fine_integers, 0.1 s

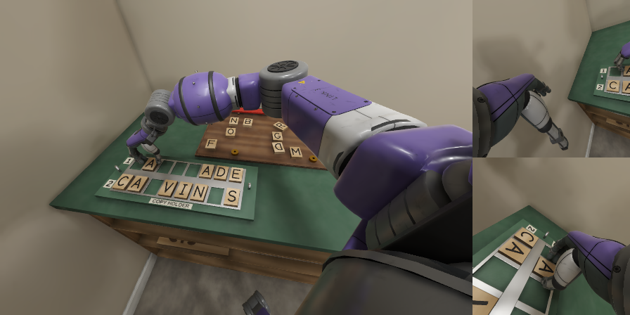R 616 -58 48, 1 2 -100, 75 66 2, 41, tips 15 19 124, 24 75 125, 7 75 125, -10 43 56. L 525 251 247, 0 0 -100, -100 0 0, 96, tips 15 12 123, 21 -106 124, 4 -106 125, -13 -107 122. Base. Head -40 47. Camera 153 -51 446, 52 -44 -73, -64 -76 0
61582,-5832,4791,-13018,-28563,-279,4093,1488,1863,12427,2391,7457,12536,666,7454,12526,-986,4308,5573,52536,25132,24687,22195,-22211,-30,9600,1500,1198,12309,2112,-10566,12424,398,-10619,12530,-1256,-10691,12154,0,0,0,-7006,8218

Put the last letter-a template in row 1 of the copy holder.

60788,-8897,7132,-13523,-28321,-276,6027,1491,814,12426,2391,8488,12537,666,8476,12526,-985,4098,6138,52519,25109,24713,22195,-22212,-30,9600,1499,1198,12309,2112,-10565,12424,398,-10619,12530,-1257,-10691,12154,7,12,-1,-7003,8218
